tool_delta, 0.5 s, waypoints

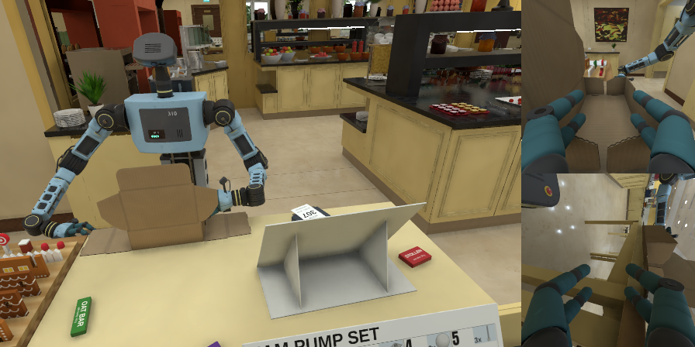R -673 744 977, 95 31 -6, 31 -95 2, 46, tips 18 -31 131, 19 31 131, -19 31 131, -19 -31 131. L -251 588 970, -99 7 -16, -16 0 99, 65, tips 19 41 131, 19 -41 131, -19 -40 131, -19 41 131. Base. Camera 1491, -1 44 90, 100 3 0

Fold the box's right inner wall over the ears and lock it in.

R503520518501500498501t500500500i500500500m500500500r500500500 L493499501500501500501t500500500i500500500m500497501r500503500 B500500500
